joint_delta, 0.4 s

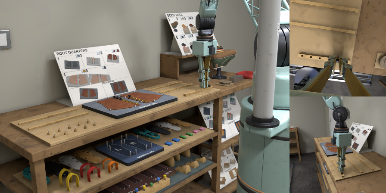R joints 36 46 102 0 32 -36, 665 -465 48, 0 0 -100, -1 -100 0, 11. Torso joints 161. Camera -433 1061 477, 69 -67 -26, -70 -71 -2

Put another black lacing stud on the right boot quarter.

R485472502500526515496
